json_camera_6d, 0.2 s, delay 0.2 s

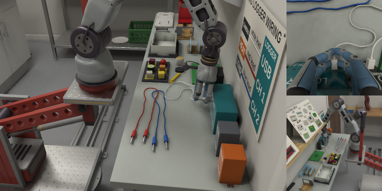R 220 8 1055, -7 83 56, 12 -55 83, 0, tips 18 -3 146, 18 6 148, -18 14 146, -18 -14 145. Base. Camera 644, -2 -83 -55
{"arm": {"position": [0.220, 0.008, 1.055], "rotation": [-0.991, -0.122, 0.060, 0.118, -0.548, 0.828], "gripper": 0.000, "thumb": [0.018, -0.003, 0.146], "index": [0.018, 0.006, 0.148], "middle": [-0.018, 0.014, 0.146], "ring": [-0.018, -0.014, 0.145]}, "base": [0.000, 0.000, 0.000]}

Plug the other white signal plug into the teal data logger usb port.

{"arm": {"position": [0.218, 0.007, 1.056], "rotation": [-0.991, -0.119, 0.062, 0.118, -0.547, 0.829], "gripper": 0.000, "thumb": [0.018, 0.027, 0.125], "index": [0.018, -0.039, 0.112], "middle": [-0.018, -0.027, 0.118], "ring": [-0.018, 0.028, 0.117]}, "base": [0.000, 0.000, 0.000]}
